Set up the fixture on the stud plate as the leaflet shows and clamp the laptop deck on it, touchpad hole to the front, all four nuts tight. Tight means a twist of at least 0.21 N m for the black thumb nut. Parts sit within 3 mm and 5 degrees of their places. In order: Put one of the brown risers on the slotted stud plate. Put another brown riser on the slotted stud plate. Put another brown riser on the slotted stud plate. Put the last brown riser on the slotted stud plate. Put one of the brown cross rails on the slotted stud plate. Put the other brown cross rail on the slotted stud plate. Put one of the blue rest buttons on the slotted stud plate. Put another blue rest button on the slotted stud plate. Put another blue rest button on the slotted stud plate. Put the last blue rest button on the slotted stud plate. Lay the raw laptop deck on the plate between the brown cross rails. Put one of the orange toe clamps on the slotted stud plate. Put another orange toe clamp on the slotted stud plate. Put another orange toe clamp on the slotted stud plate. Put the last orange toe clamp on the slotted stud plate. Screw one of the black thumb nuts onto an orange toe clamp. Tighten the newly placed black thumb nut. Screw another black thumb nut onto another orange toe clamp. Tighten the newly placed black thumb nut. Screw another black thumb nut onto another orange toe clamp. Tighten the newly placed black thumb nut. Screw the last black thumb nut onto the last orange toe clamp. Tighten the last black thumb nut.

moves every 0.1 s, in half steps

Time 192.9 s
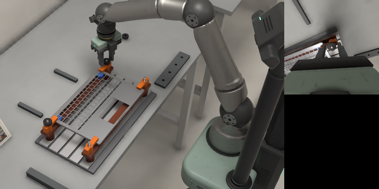C547 R481816590500600500566500575039e556723551

R500500500500384500500
R500500500500384500500
R500500500500386500500
R500502502500386500500
R500500500500386500500
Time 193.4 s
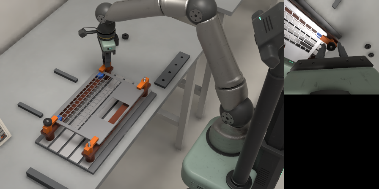C547 R481816591500600500462500593039e558724557

R500498498500386500500
R500500500500384500500e515506529
R502500500500386500500
R500500502500386500500
R500500500500384500500
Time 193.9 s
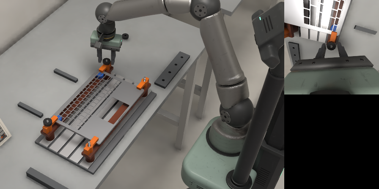C547 R481816590500600500400500508039e562726564

R500502500500386500500
R500500500500412500484
R500500500500458500500
hold
hold
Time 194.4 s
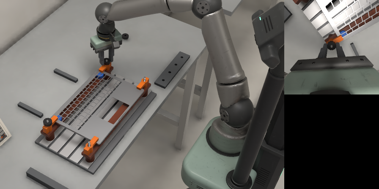C547 R481816591500600500415500447028e563727568

R500500500500526500500
R500502500500570500493
R500502498500600502500
R499502498500608500504
R498500500500608500500
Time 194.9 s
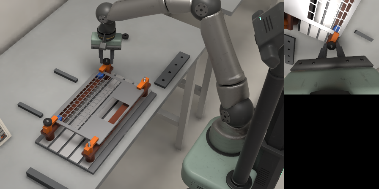C547 R482816591500600500401500511028e562726563

R498500500500608500500
R498500500500608500500
R496500499500608500500
R496500499500608500500
R496500499500608500500
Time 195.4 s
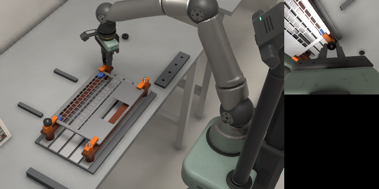C547 R482816590500600500450500587028e559724557

R496500501500610500500
R496500501500610500500
R496500501500608500500
R496502501500608502500
R495502503501608502500
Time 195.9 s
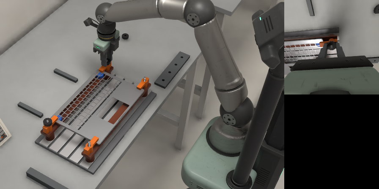C547 R482816590501600500550500587028e556724551

R495502503502608500500
R497502503502608500500
R497500503502610500500
R497500503502610500500
R497500503502608500500
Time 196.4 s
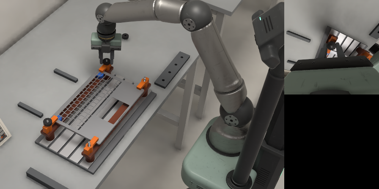C547 R481816590500600500599500489028e553724546

R499500504502608500500
R499500504500610500500e490502489
R499500504500604500500
R500500502500594500500
R500500502502584500500
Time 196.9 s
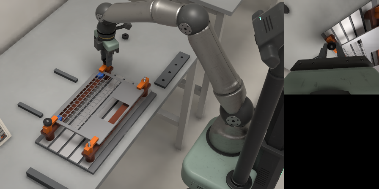C547 R481816590500600499554500416028e550724542

R500500502502572499500
R500500502500560500500
R500502502500548500490
R500502502500534500500
R500502502500516500500
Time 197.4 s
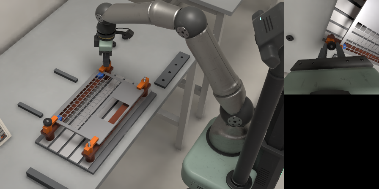C547 R481816590500600500497500400028e548724539

R500502502500504500504
hold
hold
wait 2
R500502502500546500500
R500502502500586500500
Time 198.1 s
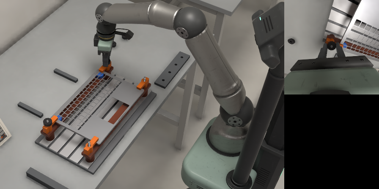C547 R481816590500600500490500400029e548725539

R500500502500564500500
R502500500500522498490
hold
hold
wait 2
R500500500502500500517
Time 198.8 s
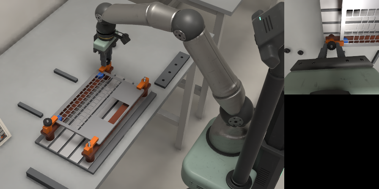C547 R481816590500600500455500411028e546725537

hold
R500500500500500500500
hold
R500492500
R500476500
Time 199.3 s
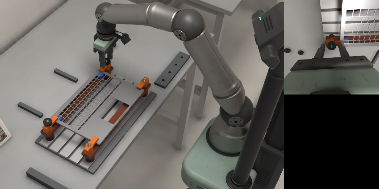C547 R481816590500600500455500411045e547725537

R504466517500484500500
R512464549500454500500
R519482577500430500500
R522512590500414500500
R522534599500406500500
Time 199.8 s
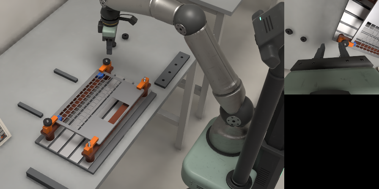C547 R485811605500600500502500400045e548726546

R524538601500404500500
R526536602500402500500
R526538602500402502500
R525538603500402502500
R524538601502404500500
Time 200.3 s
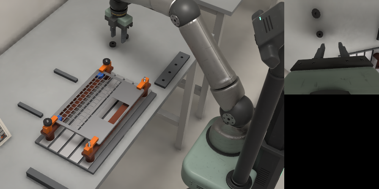C547 R492821634500600499582500443045e547736567

R524538599502404500500
R523540597500406500500
R520542582500422500500
R513542553500448502500
R508528527501472502500
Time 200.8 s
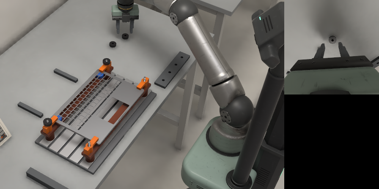C547 R498833657500600499599500515045e549751586

R501514511502490500500
hold
hold
hold
hold
R500512500
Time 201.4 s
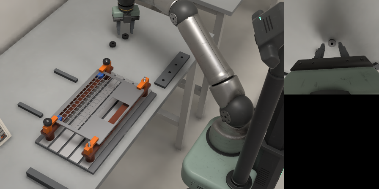C547 R498834658500600500598500519045e549752587

R500522498
R500528498
R502528500
R502518500
R500506500500500500478
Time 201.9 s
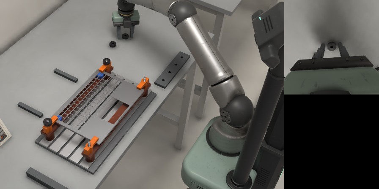C547 R498841658500600500598500519045e549754588

hold
R500500500
hold
R500496500
R500484498500498500494
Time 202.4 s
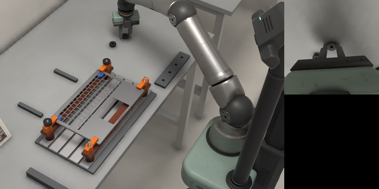C547 R498840658500600500598500519028e549754588

R502470490500490500500
R509460465500460500500
R514458437500430500500
R518460420500412500500e547428462
R520470414499406498500
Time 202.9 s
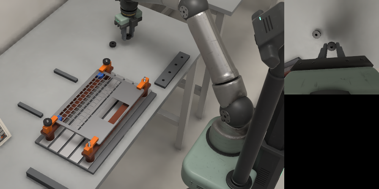C547 R502830643499600501572500569028e556740581

R520474414499404498500
R518474414500404500500
R520472414500404500500
R520472414498404500500
R520474414498404500500
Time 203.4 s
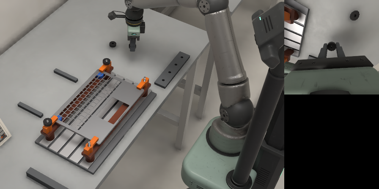C547 R507822619500600500487500599028e569725568

R519474416498404500500
R519472416500404500500
R520472414500404500500
R520472414499406498500
R517474416499406498500
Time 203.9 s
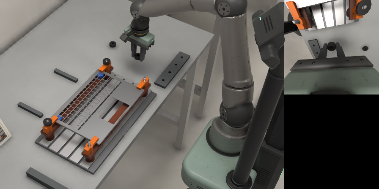C547 R512816598500600500418500557028e580716554

R518474414498404500500
R520474414500404500500
R519476416500404500500
R518480420498410500500
R514496437498430500500
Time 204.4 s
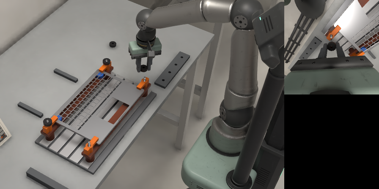C547 R517809573500600501406500465028e588710534

R510510459498452500500
R505510481498476500500
R500504494
hold
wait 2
R501502502
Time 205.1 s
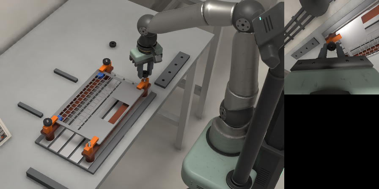C547 R518811569500600500413500450028e588710531

R501506502
R501514502
R500520500
R500520500
R500520500502508500500
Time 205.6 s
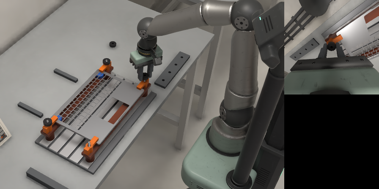C547 R518815569500600500413500451028e588710533

R500512500502548500500
R500504502500590500500
R500502502500610500500
R500502502500616500500
R500502502500616500500
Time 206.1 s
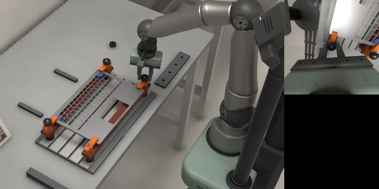C547 R518816569500600500401500517028e587710533

R500502502500616500500
R500502502500614500500
R500502502500614500500
R500502502500616500500
R500502502500616500500
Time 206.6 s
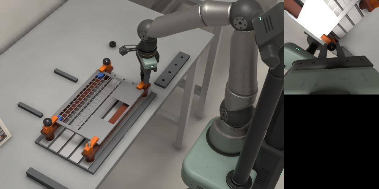C547 R518816569500600500481500598028e587710533

R500502502500616500500
R500502502500616500500
R500502502500614500500
R500502502500616500500
R500502502500616500500
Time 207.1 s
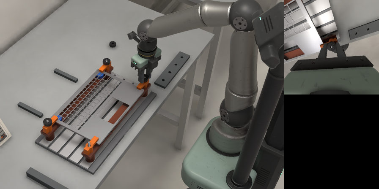C547 R518816569500600500572500570028e587710532

R500502502500616500500
R500502502500614500500
R500502502500614500500
R500502502500616500500
R500502502500616500500
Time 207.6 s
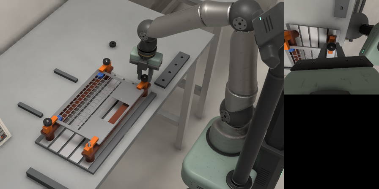C547 R518816569500600500595500468028e586710532

R500502502500616500500
R500502502500616500500
R500502502500614500500
R500502502500606500500
R500502502500568500500
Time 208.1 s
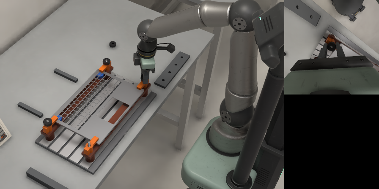C547 R518816569500600500506500400028e586710532

R500502502500524500500
hold
hold
R500502502500500500511
hold
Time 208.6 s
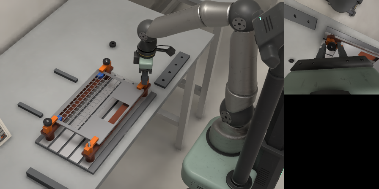C547 R518816569500600500495500400039e586710532

hold
hold
R500500500500474500500
R500498500500426500500
R500498500500396500500
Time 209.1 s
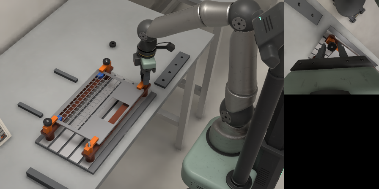C547 R518816569500600500532500405039e586710532

R500498500500386500500
R500500500500384500500
R500500500500386500500
R500498500500386500500
R500498500500384500500
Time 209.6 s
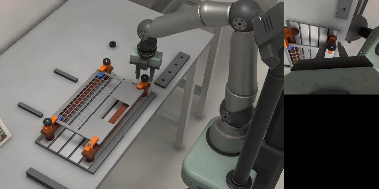C547 R518816569500600500599500486039e586710532

R500498500500384500500
R500500500500386500500
R500500500500386500500
R500498500500386500500
R500498500500384500500
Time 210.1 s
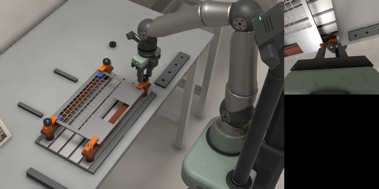C547 R518815569499600500557500582039e587710532

R500500500500384498500
R500500500500386498500
R500500500500386500500
R500500500500386500500
R500500500500384500500
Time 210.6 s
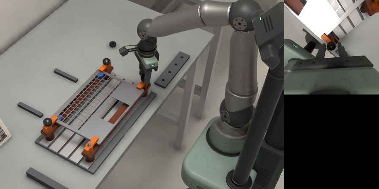C547 R518815569500600500452500588039e586710532

R500500500500384500500
R500500498500384500500
R500500500500386500500
R500500500500386500500
R500500500500384500500
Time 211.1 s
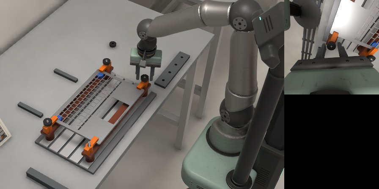C547 R518815569500600500400500508039e586710532

R500500500500384500500
R500500500500412500484
R500500500500460500500
R500500500500490502500
hold
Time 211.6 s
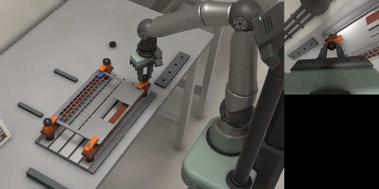C547 R518815569500600500415500447028e587710532

R500500500500528500500
R500500500500574500493
R500500500500604500504
R500500500500614500500
R500500500500616500500
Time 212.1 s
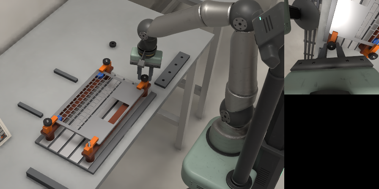C547 R518815569500600500401500515028e587710532

R498500500500614500500
R498500500500614500500
R498500500500616500500
R498500500500616500500
R498500501500614500500
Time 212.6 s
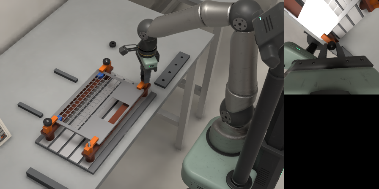C547 R519816569500600500479500598028e586710532

R498500501500614500500
R498500501500616500500
R498500501500616500500
R498500501500616500500
R497500503500616500500
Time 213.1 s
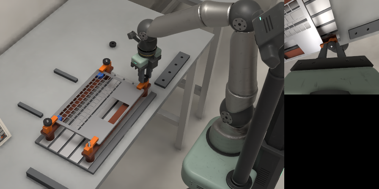C547 R519816569500600500578500562028e586710532

R497500503502616500500
R497500503502614500500
R499500504500614500500
R499500504500616500500
R499500504502616500500
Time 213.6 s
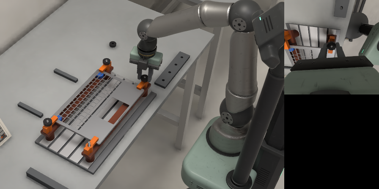C547 R518816568500600500591500458028e586710531

R499500504502616500500
R499500504500616500500
R500500502500614500500
R501500502500614498500
R501500502500590498500
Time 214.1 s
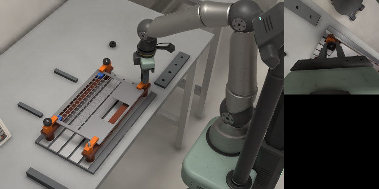C547 R518816569500600500506500400028e586710531

R501500502500542500500
R501500502500510500500
hold
hold
R501500502500498500511
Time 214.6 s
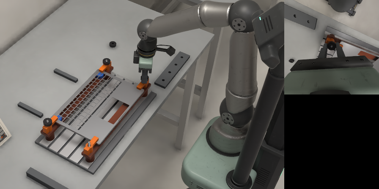C547 R518816569500600500495500400029e586710531

hold
R500500500
hold
R500500500500474500500
R500500500500426500500
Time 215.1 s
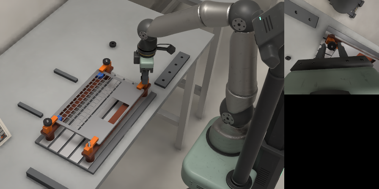C547 R518816569500600500512500401039e586710531

R500500500500396500500
R500500500500386500500
R500500500500384500500
R500500500500386500500
R500500500500386500500
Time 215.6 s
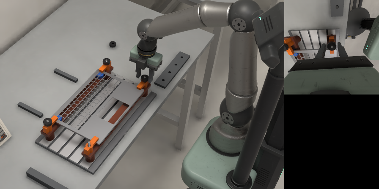C547 R518816569500600500593500464039e586710531

R500500500500384500500
R500502500500384500500
R500502500500386500500
R500500500500386500500
R500498500500384500500
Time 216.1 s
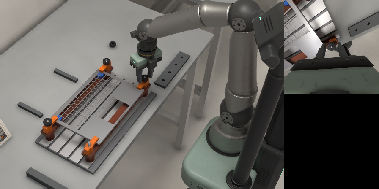C547 R518816569500600500574500568039e586710532

R500500500500384500500
R500500500500386500500
R500500500500386500500
R500500500500384500500
R500500500500384500500
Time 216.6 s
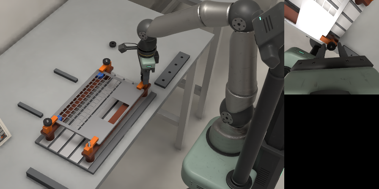C547 R518816569500600500472500596039e586710532

R500500500500384500500
R500500500500386500500
R500500500500386500500
R500500500500386500500
R500500500500384500500
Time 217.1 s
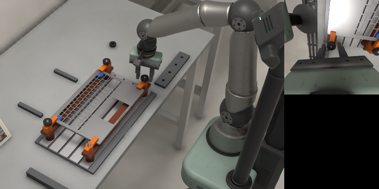C547 R518816569500600500402500518039e586710532

R500500500500384502500
R500500500500386502500
R500500500500412500484
R500500500500458500500
hold
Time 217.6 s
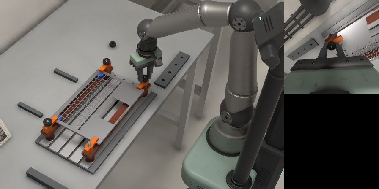C547 R518816569500600500415500447028e586710532

hold
R500500500500528500493
R500500500500574500504
R500500500500604500500
R500500500500614500500
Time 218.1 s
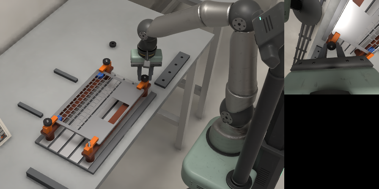C547 R518816569500600500400500504028e586710532

R500500500500616500500
R498500500500614500500
R498500500500614500500
R498500500500614500500
R498500501500616500500
